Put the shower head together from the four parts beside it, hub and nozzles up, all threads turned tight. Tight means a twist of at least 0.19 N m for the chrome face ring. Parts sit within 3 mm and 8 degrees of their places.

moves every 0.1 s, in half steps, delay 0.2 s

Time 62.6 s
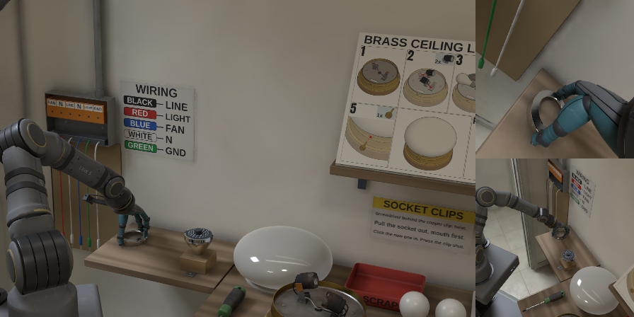C519 R436702662500600500550500587079t515495604i518587605m504586605e392613580

Rt501508501i501491502m500498500
Rt501510502i501494502
Rt501512502i501496501m499497500
Ri500496501
hold
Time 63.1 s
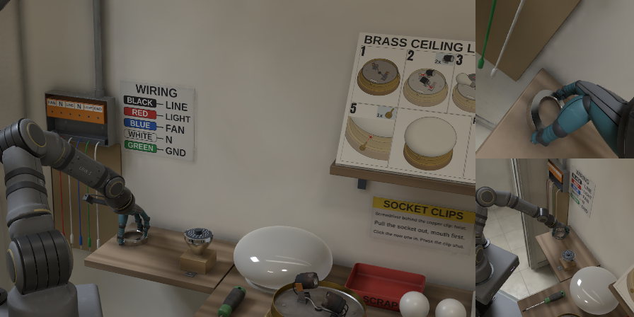C519 R436702662500600500550500587078t515496604i519588605m504586605e392613580

hold
R518478484500504500500i500491502m501500500
R537452471500508500500m502501500e506474476
R564428452500514500500e512460464
R581418438499518502500t501512501i499496501m502500501
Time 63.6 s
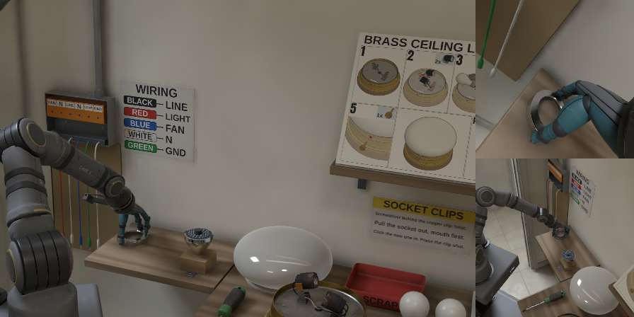C519 R437701661500600500550499586077t515496605i519587605m503585605e392613580

R593416430499520502500t500505500m500500501
R600418425499522502500m499499500
R601422423500522500500
R604424420498522499500
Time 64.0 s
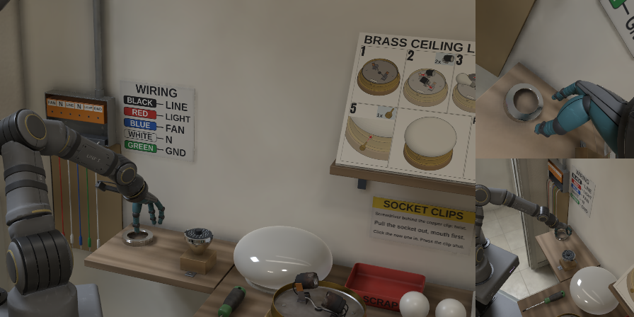C519 R448689653500600501557500582062t516508606i518578607m505586606e394606574

R605428418498520499500
R608434417498520499500
R611444416500520500500
R610460418500520500500
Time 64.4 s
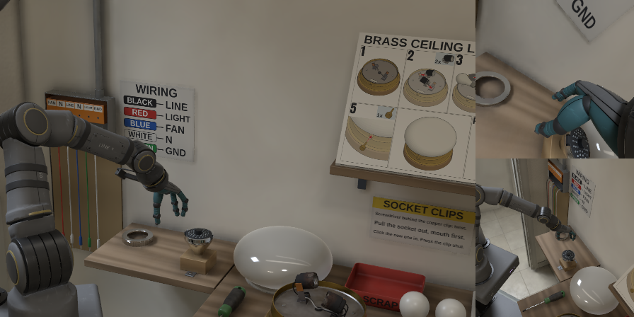C519 R464677641500600500566500575061t516508606i518578607m504585605e398601568

R591490431500518500500
R568516447500516500500
R538524469
hold
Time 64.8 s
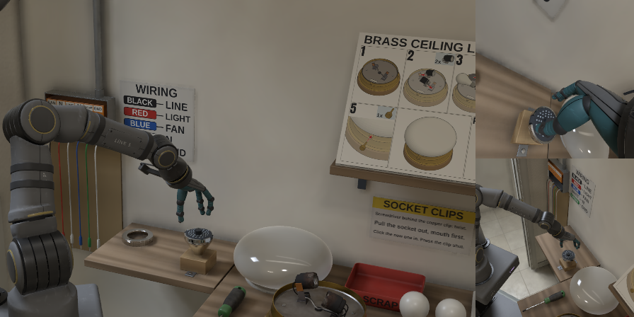C519 R479672629500600500573500568061t516508606i518579607m504585605e403598564

R508508493
hold
hold
hold
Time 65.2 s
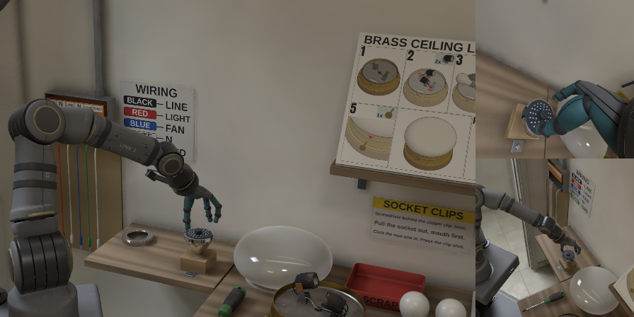C519 R482675627500600500576500565061t516508606i518579607m504585605e405598565

hold
R501500498e514494489
Re526486477
Re537482466
Re540482465
R499498502t498490499i500503499m500498500e537484466
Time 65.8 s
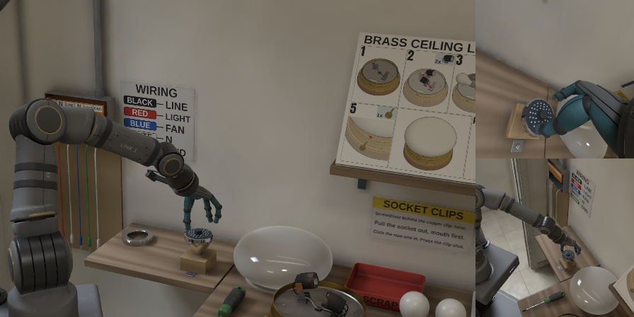C519 R482675627500600500576500565062t516508606i518579607m504585605e407597564

R481504518t497482498i500509497m500504500e519492482
R457510537t497479495i500513495m500510497
R427524559t498484495i500513495
R407534574i500512495m500506498
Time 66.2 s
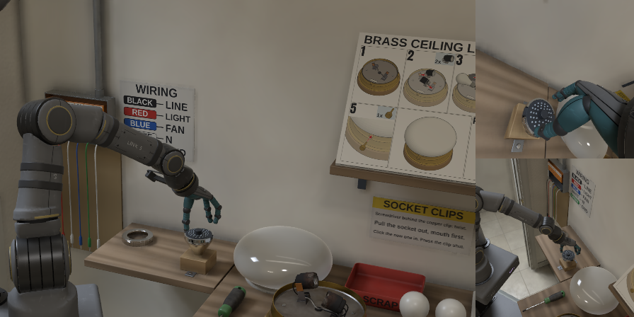C519 R482675627500600500576500565070t515500605i518580607m504585605e412595559

R397544583
R393548585t500499500
R393552585
R393554585
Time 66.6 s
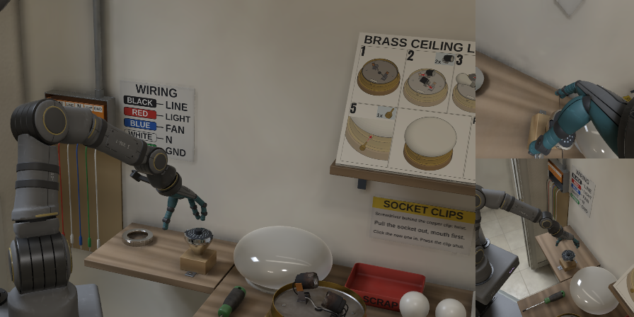C519 R470679637500600500576500565081t513485601i518591603m504594603e406597564

R393556585
R394556584e445560549
R407552574
R423548559
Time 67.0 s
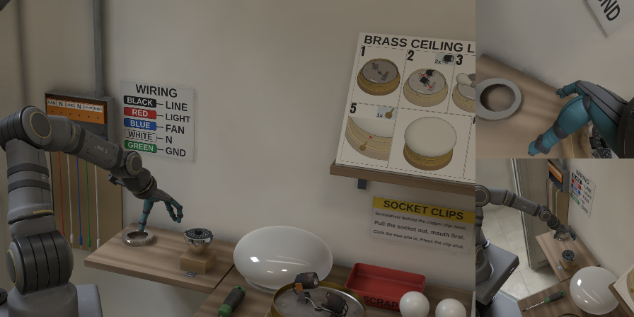C519 R454687650500600500576500565081t513485601i518592603m504594603e396605573

R449534540
hold
R490508508
hold
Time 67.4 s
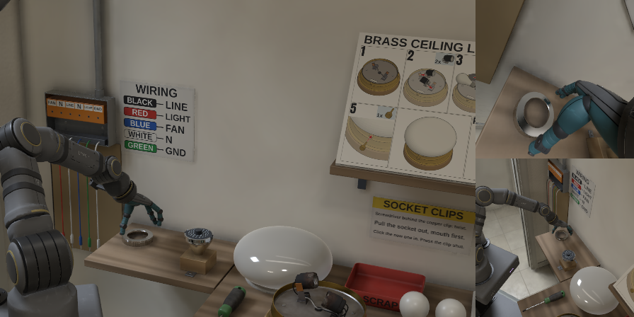C519 R441695661500600500576500565081t513485601i518592603m504594603e389613579

hold
hold
R503514499
R503528499
